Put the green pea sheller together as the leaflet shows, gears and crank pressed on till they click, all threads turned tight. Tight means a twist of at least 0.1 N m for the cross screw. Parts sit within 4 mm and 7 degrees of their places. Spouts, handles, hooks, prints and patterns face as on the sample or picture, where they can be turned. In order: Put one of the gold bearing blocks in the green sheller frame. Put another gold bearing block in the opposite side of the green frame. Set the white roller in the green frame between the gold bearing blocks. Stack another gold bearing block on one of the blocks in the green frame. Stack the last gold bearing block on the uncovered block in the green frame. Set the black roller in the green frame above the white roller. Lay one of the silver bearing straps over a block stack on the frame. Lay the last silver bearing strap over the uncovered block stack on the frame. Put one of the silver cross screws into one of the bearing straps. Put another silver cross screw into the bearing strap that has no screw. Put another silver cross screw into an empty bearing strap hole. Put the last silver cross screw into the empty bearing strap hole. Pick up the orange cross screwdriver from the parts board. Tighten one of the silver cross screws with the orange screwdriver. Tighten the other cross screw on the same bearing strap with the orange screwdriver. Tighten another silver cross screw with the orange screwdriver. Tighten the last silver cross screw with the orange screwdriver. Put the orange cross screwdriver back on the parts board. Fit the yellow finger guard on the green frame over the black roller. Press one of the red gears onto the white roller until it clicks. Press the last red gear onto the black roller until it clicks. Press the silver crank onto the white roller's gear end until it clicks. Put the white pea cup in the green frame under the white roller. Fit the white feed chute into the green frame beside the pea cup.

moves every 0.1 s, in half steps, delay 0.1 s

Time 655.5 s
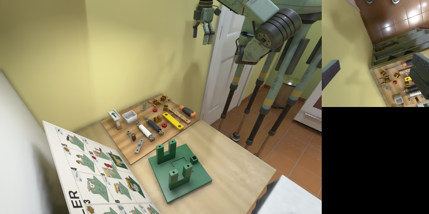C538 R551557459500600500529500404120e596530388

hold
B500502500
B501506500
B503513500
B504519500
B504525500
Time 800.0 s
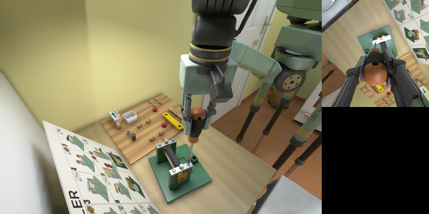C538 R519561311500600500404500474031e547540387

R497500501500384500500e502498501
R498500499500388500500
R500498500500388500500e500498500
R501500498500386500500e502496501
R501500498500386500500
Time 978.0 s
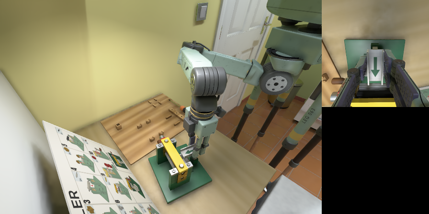C538 R527607328501600499540498408029e532560418

R500518500
R500518500
R500516500
R500500500
hold
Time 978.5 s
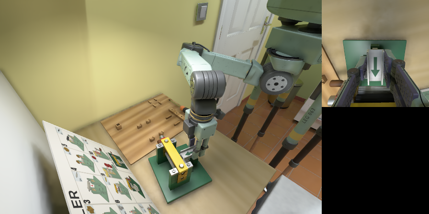C538 R527608328501600499540498408029e532561418

hold
hold
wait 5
R499500502500498500515
hold
R500502500500500500500
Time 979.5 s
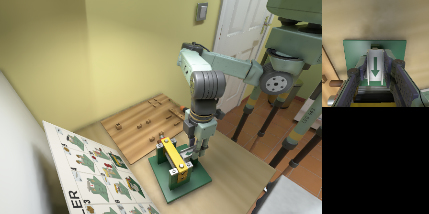C538 R527608329501600499541498409032e532561419

hold
R500500500
hold
hold
hold
R500478500
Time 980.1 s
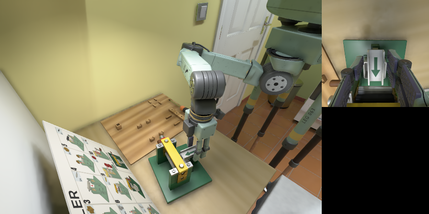C538 R527608329501600499541498409044e532561418

R502454501500500500526
R513430505
R526416511
R544414519
R557428525
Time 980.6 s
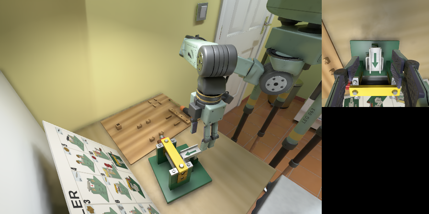C538 R534587332501600498541498409070e535552419

R549448522
R533464515
R516482507
R505496503
hold
